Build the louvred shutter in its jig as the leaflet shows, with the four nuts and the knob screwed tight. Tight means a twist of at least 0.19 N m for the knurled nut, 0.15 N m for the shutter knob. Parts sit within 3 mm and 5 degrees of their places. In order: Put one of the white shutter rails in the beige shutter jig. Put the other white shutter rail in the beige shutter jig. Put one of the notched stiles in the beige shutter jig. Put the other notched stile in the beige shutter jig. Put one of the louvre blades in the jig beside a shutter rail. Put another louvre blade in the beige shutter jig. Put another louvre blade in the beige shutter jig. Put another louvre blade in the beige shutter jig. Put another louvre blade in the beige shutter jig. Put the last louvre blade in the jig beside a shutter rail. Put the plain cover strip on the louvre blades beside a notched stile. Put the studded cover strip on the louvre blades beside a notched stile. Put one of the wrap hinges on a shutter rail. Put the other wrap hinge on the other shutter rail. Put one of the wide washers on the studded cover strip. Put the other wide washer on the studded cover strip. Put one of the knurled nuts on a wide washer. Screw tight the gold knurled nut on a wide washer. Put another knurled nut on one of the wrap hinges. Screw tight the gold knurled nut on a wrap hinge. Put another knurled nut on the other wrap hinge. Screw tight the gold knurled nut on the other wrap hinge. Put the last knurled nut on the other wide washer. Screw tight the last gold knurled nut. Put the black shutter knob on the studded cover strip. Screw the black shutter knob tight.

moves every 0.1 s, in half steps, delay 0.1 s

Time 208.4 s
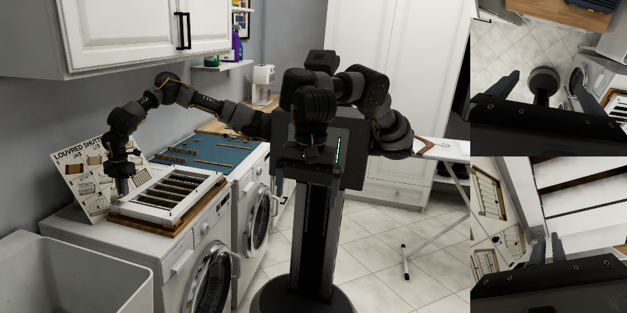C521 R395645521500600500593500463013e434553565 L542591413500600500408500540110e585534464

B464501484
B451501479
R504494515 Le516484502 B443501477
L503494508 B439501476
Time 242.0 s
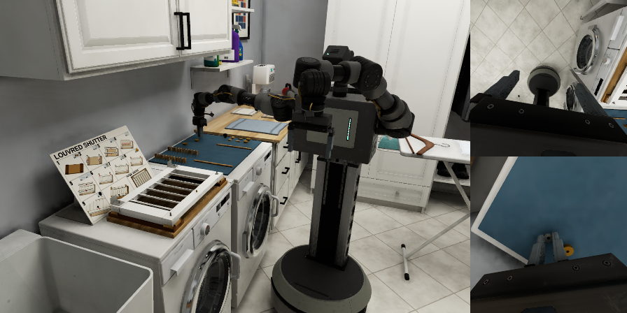C521 R442664760500600500556500417016e490585708 L558591486500600500414500551110e608534531

R523412493
R540418484
R555442478
R559468475
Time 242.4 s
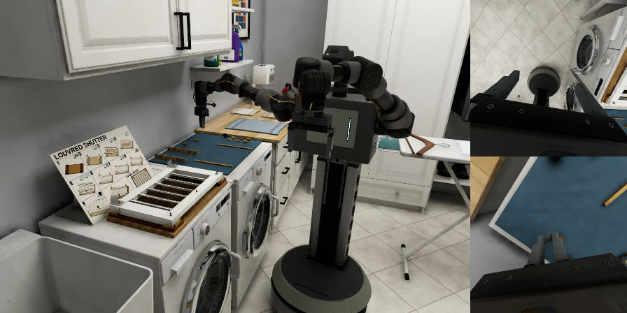C521 R447647758500600501556501417016e494571709 L558591486500600500414500551110e608534531

R540488482
R515496494
R500502498
hold
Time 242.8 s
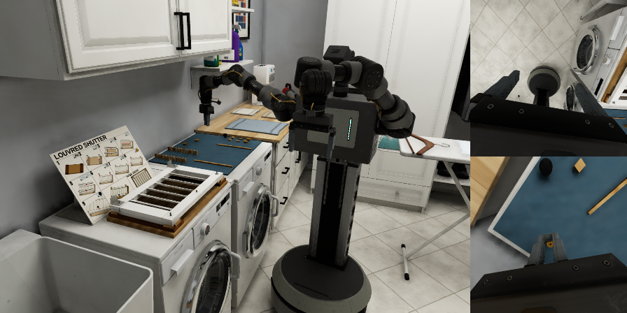C521 R454645755500600500556500417016e504560713 L559591486500600500414500551110e608534531

hold
B502500500
B510500502
B521500505
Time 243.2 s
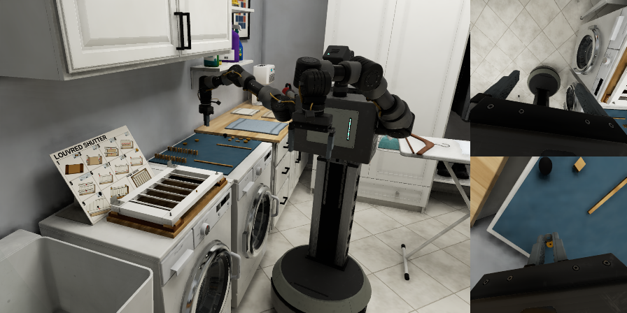C521 R453645755500600500556500417016e503561713 L559590486500600500414500551110e608534530

B533500507
B544500509
B552501511
B559501514
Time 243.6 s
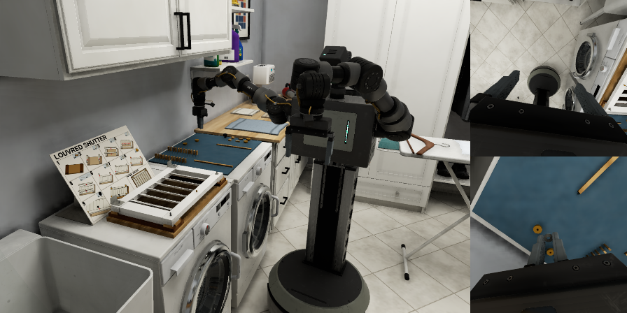C521 R443645738500600500558500419016e496561700 L554591472500600500413500549110e604534519

B565501514
B568501513
R500500498 B570501515
B570501516
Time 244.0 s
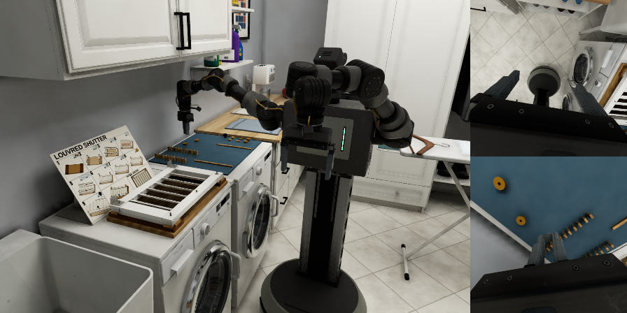C521 R425645706500600500561500421016e480561672 L547591445500600500411500545110e595534496

B567501515
B563501514
B555501512
B548500510
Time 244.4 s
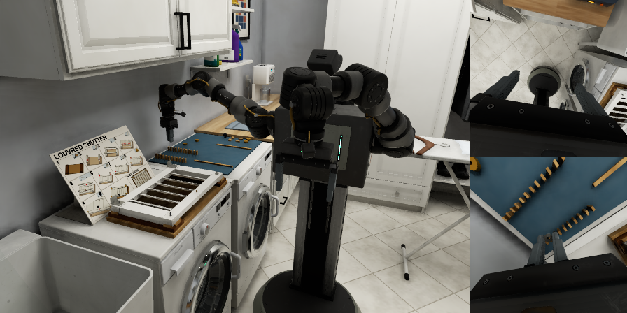C521 R408645674500600500565500424016e464560641 L542591418500600500409500542110e587534471

B538500507
B526500506
B515500505
hold
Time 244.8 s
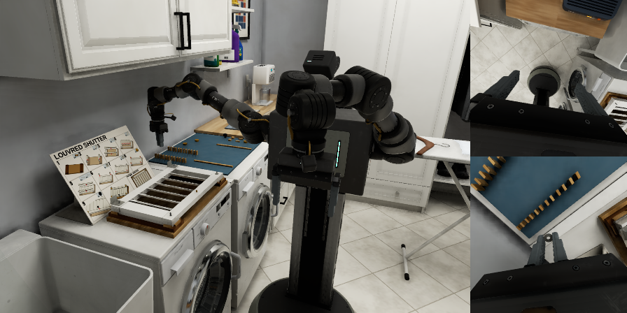C521 R400645657500600500566500425016e455560623 L539591404500600500408500540110e583534456

hold
hold
hold
hold
